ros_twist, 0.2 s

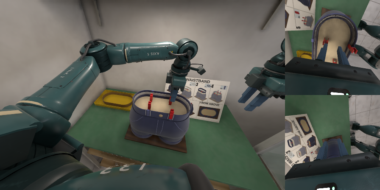R 498 -210 357, -1 0 -100, -98 -22 1, 32. L 480 50 312, -1 0 -100, -98 -21 1, 32. Base. Head 25 40. Camera 107 36 610, 69 32 -64, 42 -91 0

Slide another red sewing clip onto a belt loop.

right_twist: {linear: {x: 0.000, y: 0.000, z: 0.000}, angular: {x: 0.00, y: 0.00, z: 0.00}}
right_gripper: {position: 0.032}
left_twist: {linear: {x: 0.082, y: 0.016, z: -0.014}, angular: {x: 0.00, y: 0.00, z: 0.00}}
left_gripper: {position: 0.032}
cmd_vel: {linear: {x: 0.000, y: 0.000}, angular: {z: 0.00}}
head: {pan: 0.00, tilt: 0.00}
